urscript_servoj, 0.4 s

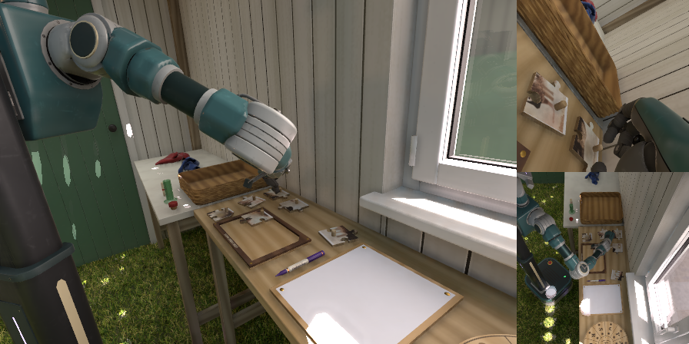R joints -13 60 -13 95 96 -13 -72, 489 -356 75, 49 -10 -87, 69 66 31, 13, tips 18 27 106, 17 67 108, 6 43 74, -10 40 66, -21 39 59. Torso joints 781. Base. Camera -377 -585 422, 91 29 -30, 28 -96 -9
servoj([-0.2254, 1.0438, -0.2302, 1.6604, 1.6747, -0.2193, -1.2524])
rq_move(221)
set_thumb([0.018, 0.027, 0.106])
set_index([0.017, 0.067, 0.108])
set_middle([0.006, 0.043, 0.074])
set_ring([-0.010, 0.040, 0.066])
set_little([-0.021, 0.039, 0.059])
set_torso([0.781])
set_base([0.000, 0.000, 0.0000])

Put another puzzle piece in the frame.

servoj([0.1360, 0.9243, -0.4203, 1.4806, 1.1828, -0.3115, -0.9789])
rq_move(220)
set_index([0.018, 0.067, 0.108])
set_middle([0.006, 0.044, 0.074])
set_base([0.000, 0.000, -0.0001])
